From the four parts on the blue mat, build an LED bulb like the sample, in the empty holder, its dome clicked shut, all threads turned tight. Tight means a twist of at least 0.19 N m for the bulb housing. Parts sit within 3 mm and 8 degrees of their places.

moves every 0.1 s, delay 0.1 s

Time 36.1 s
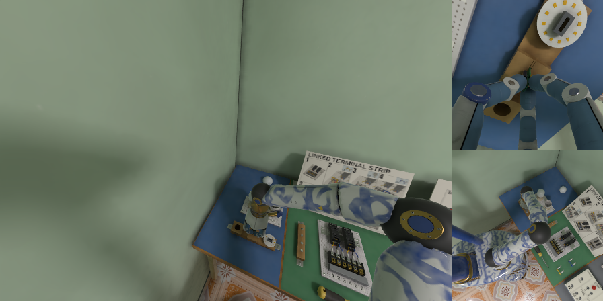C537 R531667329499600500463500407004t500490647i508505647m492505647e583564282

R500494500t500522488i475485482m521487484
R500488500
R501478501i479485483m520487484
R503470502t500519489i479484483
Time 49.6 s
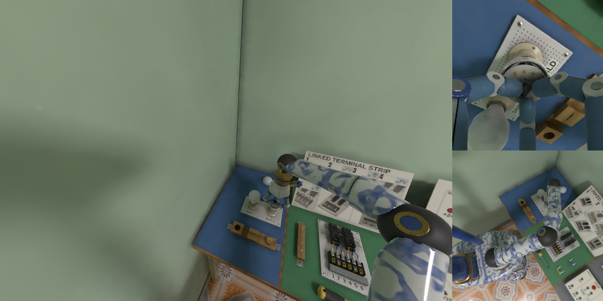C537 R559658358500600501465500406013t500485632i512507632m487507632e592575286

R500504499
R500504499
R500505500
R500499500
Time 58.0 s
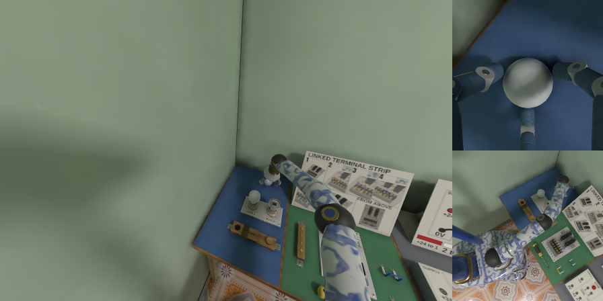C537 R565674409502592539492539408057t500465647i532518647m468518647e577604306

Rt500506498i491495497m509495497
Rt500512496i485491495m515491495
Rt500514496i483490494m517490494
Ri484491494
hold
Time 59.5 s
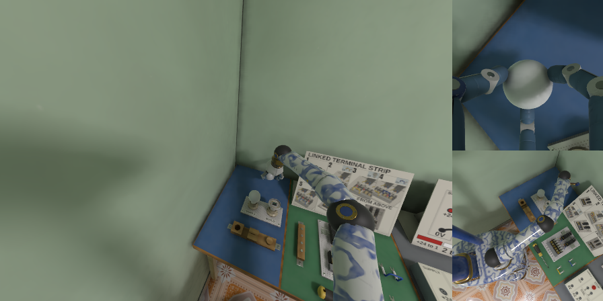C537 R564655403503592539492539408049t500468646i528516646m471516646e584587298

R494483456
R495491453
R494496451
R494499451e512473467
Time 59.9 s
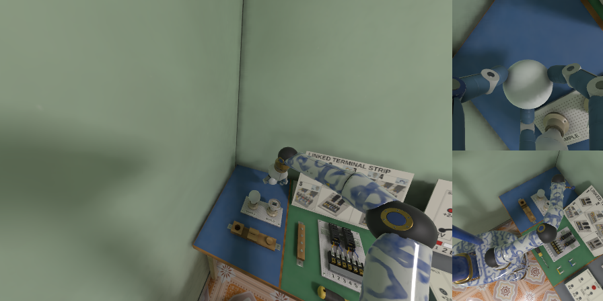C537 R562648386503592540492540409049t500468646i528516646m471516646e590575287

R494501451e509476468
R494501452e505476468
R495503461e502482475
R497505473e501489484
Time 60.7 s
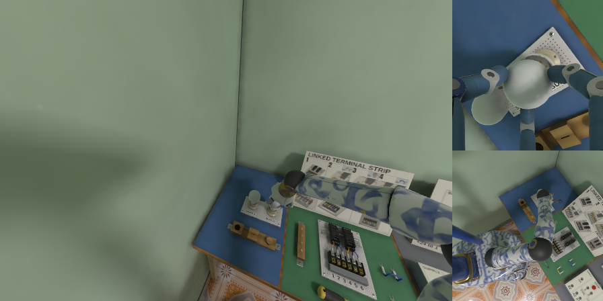C537 R559651357503592539492539408049t500468646i528516646m471516646e594560268

R500500500500501500500
hold
hold
R501502501t500515495i483489493m519490493
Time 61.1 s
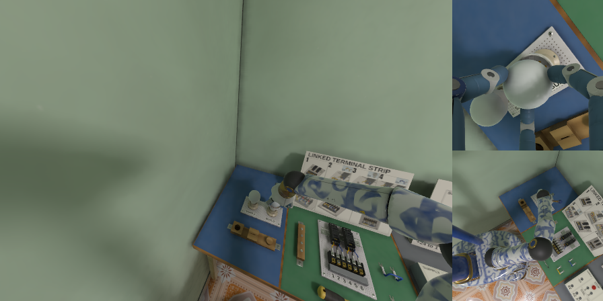C537 R559651357503592539491539408049t500468646i528516646m471516646e593560268

R501505501t500516494i481488492m521488491
R501507501t500517494i480488492
R501508500
R501508500i479488491
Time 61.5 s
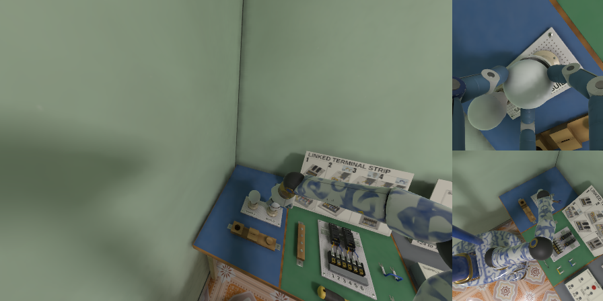C537 R559653358503592539491539408049t500468646i528516646m472516646e594561269

R500507501
R500505500
R500505500
R500507500
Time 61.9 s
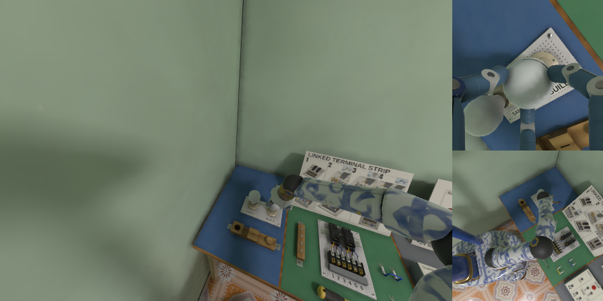C537 R559655358503592539492539408048t500468646i528516646m472516646e594561270

R500508500
R500509500i480490492
R501510500i479490492
hold
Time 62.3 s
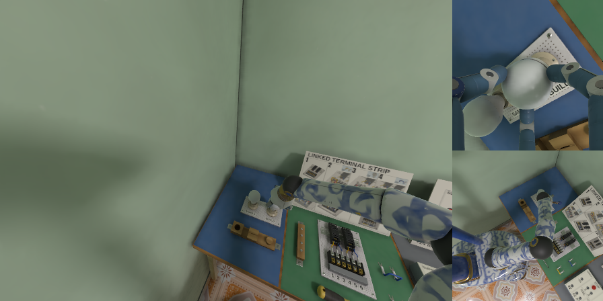C537 R559656358503592540492540409049t500467646i528514646m472515645e593561271

R500509501
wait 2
R500510501t500521493i476489490m524488490
R501511501t500522492i475488489
R501512501
R500513501m525488489
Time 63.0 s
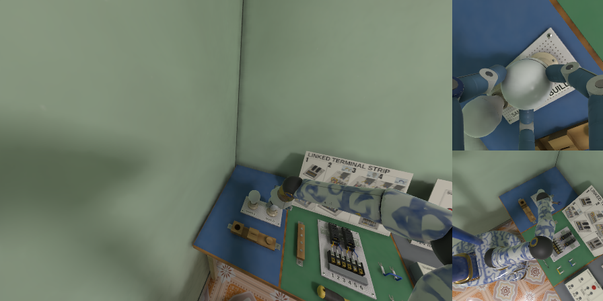C537 R559656358503591541492541409048t500466646i528514645m472514645e593561271

R500513501
hold
hold
R500508502
R500504502
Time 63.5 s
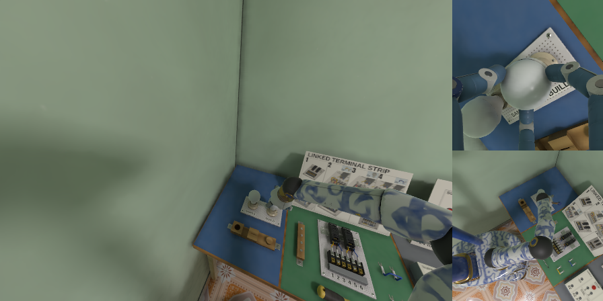C537 R559657358503591541491541409049t500466646i528513645m472514645e593561271

R500500502
R500498502
R500498501
Rt500519493i475486488m525485488
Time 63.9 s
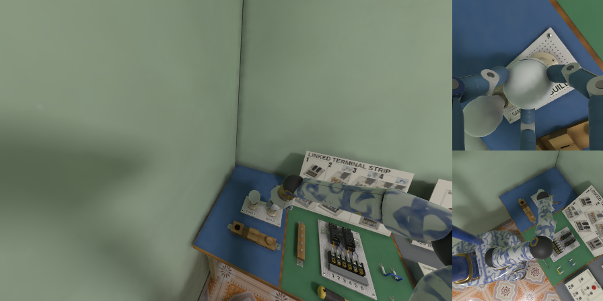C537 R559656358503592539491539408048t500469646i528515646m472516645e593561270

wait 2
Rt500510497i487492495m513492495
R500500500t500501500i499500500m501500500
Rt500499500i501500500m499500500
Rt500499500i501500500m499500500
R500496499502500500500t500498500i501500500m499500500
R500491496505500500500t500498500i501501500m498501500
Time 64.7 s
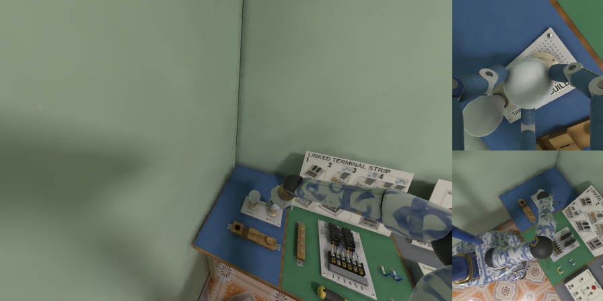C537 R559656358503592539491539408053t500466646i530517646m470518646e593561270

R500484492509500499500t500491500i507505500m492504500
R500477490513500499500t500489500i509506500m491505500
R499471492515500499500e480473467
R499469495515500499500
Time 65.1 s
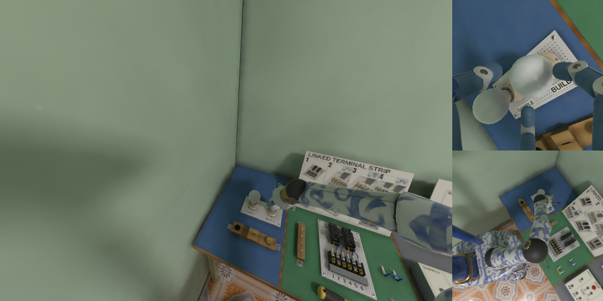C537 R559649355504586551492551414067t500459646i536520646m464521646e589553261

R500470499514500499500
R500472502511499499500
R500479502508499499500
R501488501505500500500
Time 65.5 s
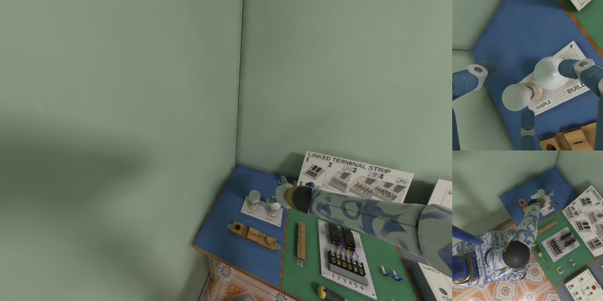C537 R559635355505574567493567426075t500455646i539523646m461523646e578543249

R500494501
hold
hold
hold
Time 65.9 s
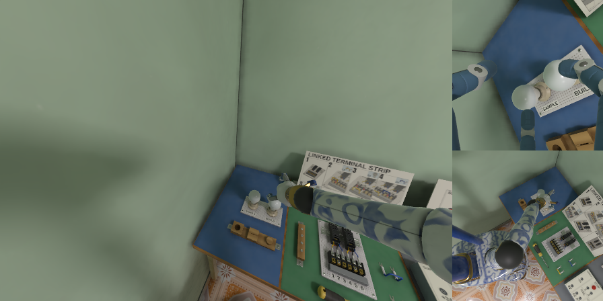C537 R559631355505571570493571429075t500455646i540523646m461523646e575541246

hold
hold
hold
hold
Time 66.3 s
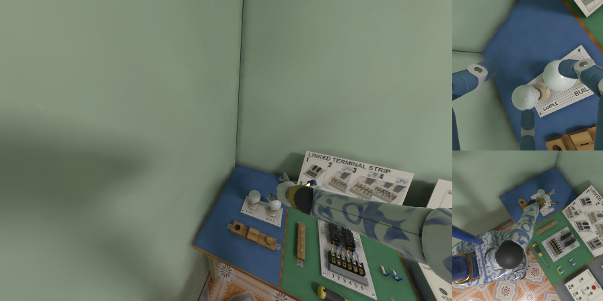C537 R559631355505571570493571429075t500455646i540523646m461523646e575541246

hold
hold
hold
hold
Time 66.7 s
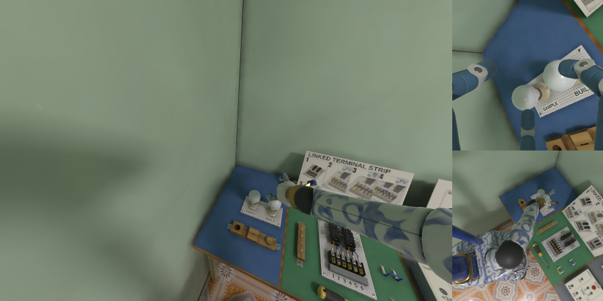C537 R559631355505571570493571429075t500455646i540523646m461523646e575541246

done
